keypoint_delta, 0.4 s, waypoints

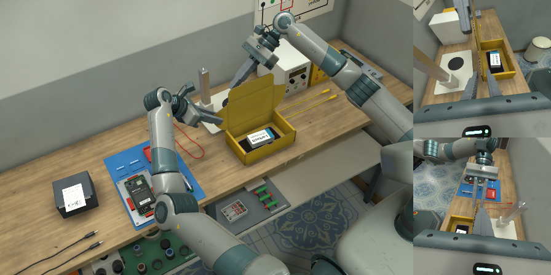R 36 839 1002, -65 67 -36, -48 0 88, 0. L -26 933 947, 65 67 35, 48 0 -88, 24. Base. Camera 1081, -5 74 68, 100 6 0

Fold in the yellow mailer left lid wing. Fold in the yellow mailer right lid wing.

R499500498500500501500500501 L503500501488499522511498480 B500500500
